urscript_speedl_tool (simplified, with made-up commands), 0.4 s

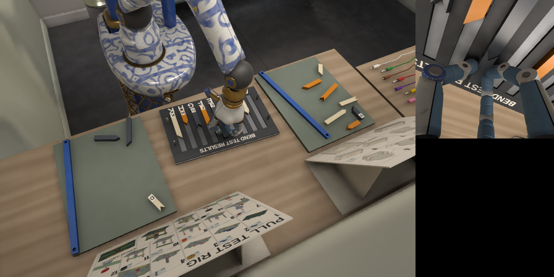R 79 722 451, -4 100 -2, 95 5 32, 9, tips 0 -19 145, 6 8 142, -5 8 141. Base. Camera 751, 2 87 50, 100 -3 0

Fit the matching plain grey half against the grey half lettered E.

speedl(in_tool([0.000, 0.000, -0.002, 0.00, 0.00, 0.00]), a=5)
rq_move(239)
set_thumb([0.000, -0.056, 0.029])
set_index([0.042, 0.033, 0.034])
set_middle([-0.042, 0.035, 0.034])
set_base([0.000, 0.000, 0.000])
